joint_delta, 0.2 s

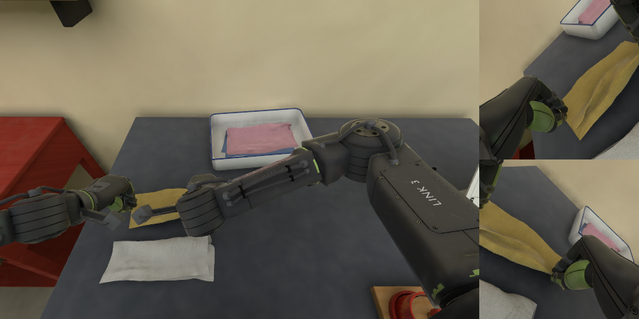R joints 78 3 -103 113 35 -93 105, 371 95 61, 5 1 -100, 99 14 5, 0, tips 13 37 126, 17 49 125, 5 48 126, -13 47 122, -28 49 109. L joints 78 85 -108 138 23 -48 71, 373 283 60, 10 -1 -99, -98 16 -11, 0, tips 14 -40 124, 21 -50 126, 4 -49 125, -13 -50 122, -27 -53 109. Torso joints 405. Base. Head 0 50. Camera 99 3 569, 64 0 -77, 0 -100 0

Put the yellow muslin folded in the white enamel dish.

Rt504527490i502487495m500493497r500501500l500501500 L498500499502496499503500t501498499i500502500m500500500r500500500l500500500 B500500500
